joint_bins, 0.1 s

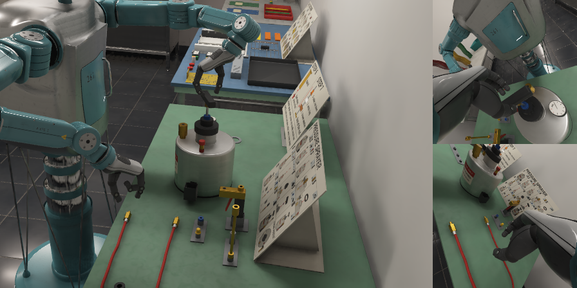R joints 83 100 -110 134 56 -29 17, 328 -342 178, 0 0 -100, 87 50 0, 20, tips 15 22 124, 15 72 126, 6 43 74. L joints 101 5 -92 47 130 -103 -104, 489 31 342, 1 0 -100, 88 48 1, 35, tips 15 -22 124, 23 -72 125, 6 -71 125. Torso joints 323. Base. Camera 604 -1276 868, -5 88 -48, 99 10 6

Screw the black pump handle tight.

128 129 128 128 129 128 127 53 128 128 128 128 128 128 128 128 128 131 146 124 157 131 159 166 108 128 128 128 128 128 128 129 128 128 127 128 128 128
